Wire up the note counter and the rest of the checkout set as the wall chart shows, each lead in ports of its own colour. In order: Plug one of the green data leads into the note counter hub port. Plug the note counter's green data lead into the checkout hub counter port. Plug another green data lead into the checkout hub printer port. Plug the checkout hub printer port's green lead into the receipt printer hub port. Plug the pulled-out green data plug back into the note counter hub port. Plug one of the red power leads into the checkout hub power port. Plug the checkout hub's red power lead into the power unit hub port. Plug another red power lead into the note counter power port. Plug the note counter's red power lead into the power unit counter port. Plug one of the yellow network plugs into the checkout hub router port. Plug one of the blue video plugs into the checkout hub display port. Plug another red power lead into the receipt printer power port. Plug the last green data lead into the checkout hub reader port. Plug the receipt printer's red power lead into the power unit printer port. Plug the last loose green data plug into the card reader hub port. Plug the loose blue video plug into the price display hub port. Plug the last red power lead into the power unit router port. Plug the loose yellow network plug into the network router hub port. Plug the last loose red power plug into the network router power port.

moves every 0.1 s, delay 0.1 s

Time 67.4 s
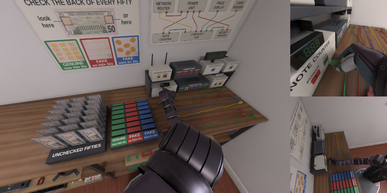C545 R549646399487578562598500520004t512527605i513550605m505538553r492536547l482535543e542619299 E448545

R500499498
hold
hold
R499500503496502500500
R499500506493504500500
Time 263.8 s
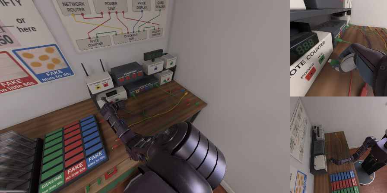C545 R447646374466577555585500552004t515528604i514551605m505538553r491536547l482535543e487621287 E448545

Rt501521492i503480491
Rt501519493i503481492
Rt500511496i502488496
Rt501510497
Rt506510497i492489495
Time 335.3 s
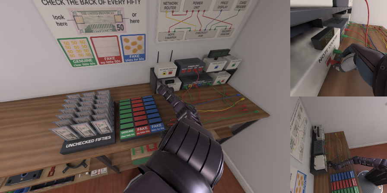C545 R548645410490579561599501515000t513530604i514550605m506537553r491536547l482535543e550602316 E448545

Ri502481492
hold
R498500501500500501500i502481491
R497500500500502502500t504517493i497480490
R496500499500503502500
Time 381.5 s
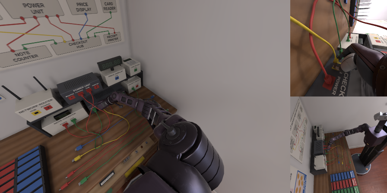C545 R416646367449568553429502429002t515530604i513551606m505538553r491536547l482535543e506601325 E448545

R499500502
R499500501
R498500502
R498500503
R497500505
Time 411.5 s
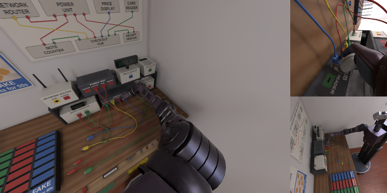C545 R457645390464573559419508442006t520527603i513553606m506538553r491536547l482535543e524603324 E448545

R501499496t496519492
R502500495t496517494i503480493
R503500494500500501500t496511497i502487496
R502499494500502503500t497509498i502488497
R502499493499504504500t498509497
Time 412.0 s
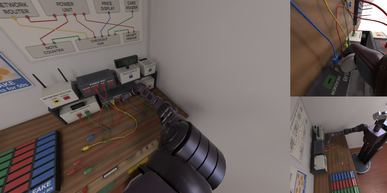C545 R458645388464572559419507442008t516526604i512554606m506538553r491536547l482535543e528604322 E448545

R501498493498505505500
R502498494498505506500t500511497
hold
hold
hold
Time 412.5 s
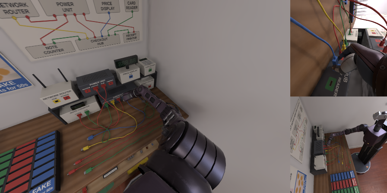C545 R459645386463571560415499448008t514525604i513554606m506538553r491536547l482535543e531607319 E448545

R505500493500497500500
R512502486500495500500
R517503481500493500500
R518505481501493500500
R515511484501492500500t502512496
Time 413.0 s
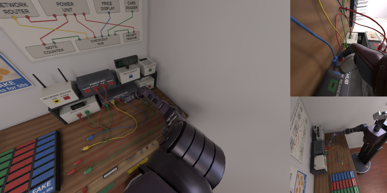C545 R464646381458571557419500441008t514525604i513554606m506538553r491536547l482535543e538608316 E448545

R509516489500493500500t502511497i502489497
R504516494500494500500
R501513498500496499500
R500507499
R500502499
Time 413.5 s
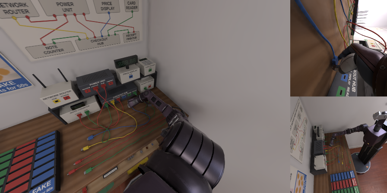C545 R468653377453571553425500433008t515525604i513554607m506538553r491536547l482535543e537609315 E448545

hold
hold
Rt501508498i500491498
Rt500503499i500497499
Rt500499500i500501500
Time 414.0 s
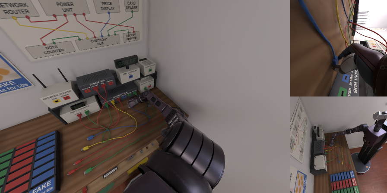C545 R468654377453571553425500434008t515525604i513554607m506538553r491536547l482535543e538609315 E448545

Rt500496500i500503500
Rt500495500i500505500
Rt500488500i501512498m500498503r500499504l500499503
Rt499487500i500508499m500500505r500499503
Rt499491500i500504499m500500505r500498506l501498505
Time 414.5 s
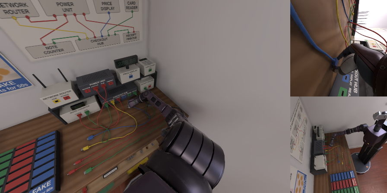C545 R468654377453571553425500434020t514517604i513563606m506537554r491536548l482535544e537609315 E448545

Rt499499500m500500505r500500503l500499502
Rt500504500i500498500m500500504r500501503l501498503
Rt500504500m500499504r500500502
Rr500500502l501499502
hold
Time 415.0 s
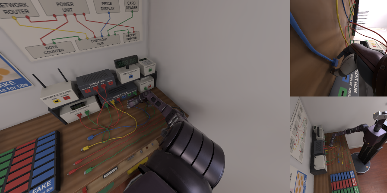C545 R468654377453571553425500434022t513515604i513563606m506536562r492535554l482532549e537609315 E448545

Rr500500501
R500497499r500499501l500501501
R500492499
R501486498
R503478495
R504473494
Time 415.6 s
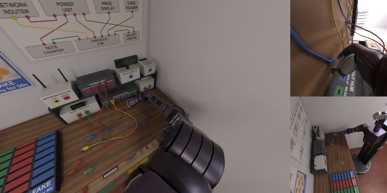C545 R468648376453571553425500434022t513515604i513563606m506536562r492534555l482533550e541608315 E448545

R505475493
R504480494
R502488496
hold
hold
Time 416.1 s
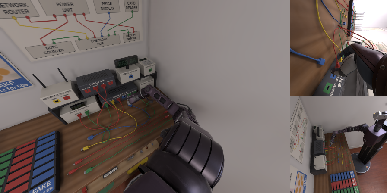C545 R470640374453571553425500434022t513515604i513563606m506536562r492534555l482533550e546605315 E448545

hold
hold
R500507502500492500500
R500514504500484500500
R499518505500481500500
R499518504500481500500e470490518
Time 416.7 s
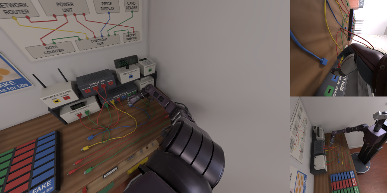C545 R470645375444571544438500421022t513515604i513563606m506536562r492534555l482533550e539604319 E448545

R499517503499482500500e468484521
R500516502500482500500e464479523
R500513501500487500500e469480519
R499512499499492500500e473481515
R501510499500496499500e477483513
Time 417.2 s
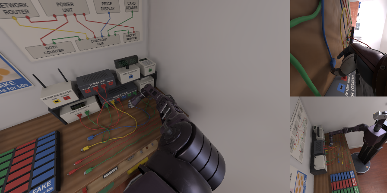C545 R469653376434570526461498408022t513515604i513563606m506536562r492534555l482533550e523595329 E448545

R503504502e484488507
hold
hold
hold
Rt501504501i500494500
hold
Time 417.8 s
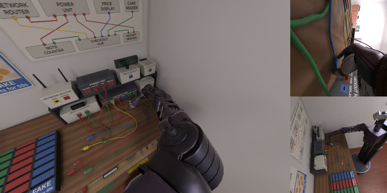C545 R470654377434570526463499407021t512516604i512563606m506536562r492534555l482533550e519592331 E448545

Ri500494500
Rt501506500i500494500
Rt501507500i500493500
Ri501493500
Rt501506499i501492499
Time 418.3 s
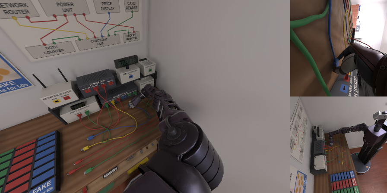C545 R470654377434570526462499407010t512523605i512555606m506536562r492534555l482533550e519592331 E448545

Rt501503499
Rt502509498i502489497
Rt502517495i503482494m500500498r500500497l500500498
Rt502523492i504477490m500500497
Rl501500498
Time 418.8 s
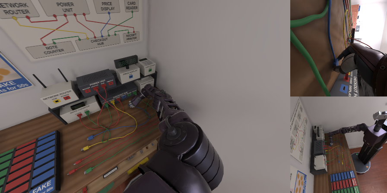C545 R470654377434570526463499407007t512525605i513553606m506536561r492534553l482533549e519592331 E448545

Ri504477490m500500497r500500498l501501498
Rt504521492m500500497r500500498
Rt506522492r500500498l500500498
Rt505520494i503481493m500500497r500500498l500500498
Rt504521493i504479492r500500498
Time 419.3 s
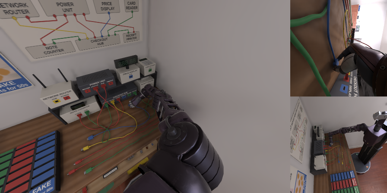C545 R470654377434570526463499407007t512524605i513552606m506536557r492534551l482533546e519592331 E448545

Rt504522492i504478491m500500497r500500498l500500498
Rt504523492r500501498
Rm500501498l500501498
R500498499500501499500
R500488498500503499500
R500480497500508499500t503522492r500501499
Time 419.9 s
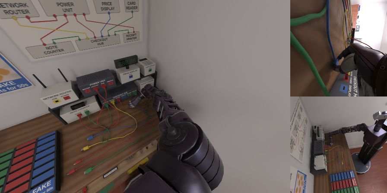C545 R470653377435571527461499408008t513525605i514552606m506537553r492535548l482534543e524592331 E448545

R500476496499514498500t502520493i502480492l500501500
R497478496498518498500t503522492i503478491e541483499
R493481497498519498500
R489487499499519499500
R485495501500519501500
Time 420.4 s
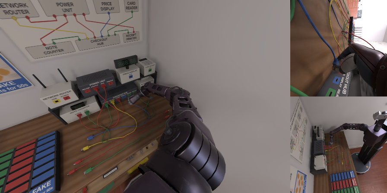C545 R468643377447574541438500422008t513525605i513552606m506537553r492536547l482535543e543585330 E448545

R484502504502519502500
R485504507503520502500
R486505510503516502500
R488505513502510502500
R490505511
